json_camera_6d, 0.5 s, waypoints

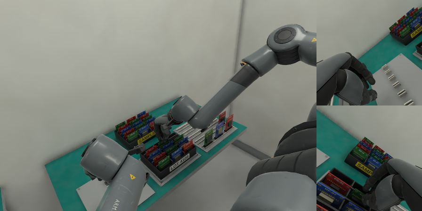R 19 137 831, 3 85 52, -62 -39 68, 5, tips 16 36 123, 24 57 125, 6 58 124, -13 42 57. L -155 211 581, 4 82 57, 63 42 -65, 10, tips 16 -34 123, 25 -60 124, 6 -60 124, -13 -40 67. Camera 643, -9 -85 -52
{"right": {"position": [0.019, 0.137, 0.831], "rotation": [-0.787, 0.343, -0.513, -0.616, -0.393, 0.682], "gripper": 0.005, "thumb": [0.016, 0.036, 0.123], "index": [0.024, 0.057, 0.125], "middle": [0.006, 0.058, 0.124], "ring": [-0.013, 0.042, 0.057]}, "left": {"position": [-0.155, 0.211, 0.581], "rotation": [0.774, -0.382, 0.505, 0.632, 0.419, -0.652], "gripper": 0.010, "thumb": [0.016, -0.034, 0.123], "index": [0.025, -0.060, 0.124], "middle": [0.006, -0.060, 0.124], "ring": [-0.013, -0.040, 0.067]}}

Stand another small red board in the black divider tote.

{"right": {"position": [0.087, 0.090, 0.851], "rotation": [-0.786, 0.344, -0.514, -0.617, -0.392, 0.682], "gripper": 0.007, "thumb": [0.017, 0.035, 0.123], "index": [0.024, 0.059, 0.125], "middle": [0.006, 0.058, 0.124], "ring": [-0.013, 0.040, 0.066]}, "left": {"position": [-0.155, 0.211, 0.581], "rotation": [0.779, -0.381, 0.498, 0.626, 0.425, -0.654], "gripper": 0.009, "thumb": [0.016, -0.034, 0.123], "index": [0.024, -0.059, 0.124], "middle": [0.006, -0.059, 0.124], "ring": [-0.013, -0.040, 0.067]}}
